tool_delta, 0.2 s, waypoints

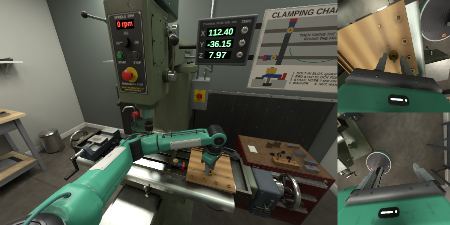R 537 171 -31, 0 100 0, 85 0 -53, 110. L 202 514 446, 0 100 0, -73 1 -68, 39. Base. Head 32 24. Camera 551, 0 41 91, 100 0 0

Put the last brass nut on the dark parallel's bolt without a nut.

L500500510500500499500 B500500500
